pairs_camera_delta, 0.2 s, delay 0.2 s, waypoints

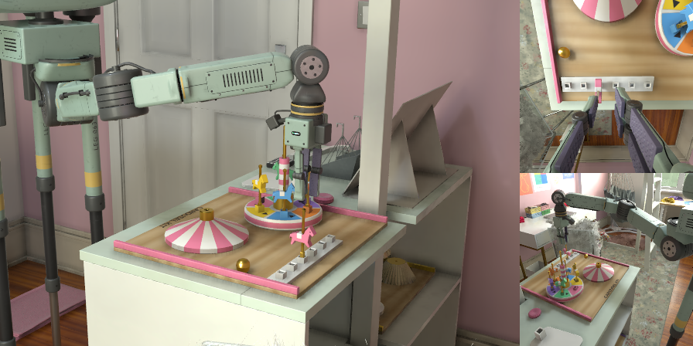R 88 31 1451, -2 96 29, 51 -24 82, 25. Base. Camera 1364, 1 -96 -28

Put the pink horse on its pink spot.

position x=-1 y=+13 z=-15 rotation rx=-0.3 ry=-0.3 rz=-0.2 | base forward=-1 left=+0 turn_left=+0.0
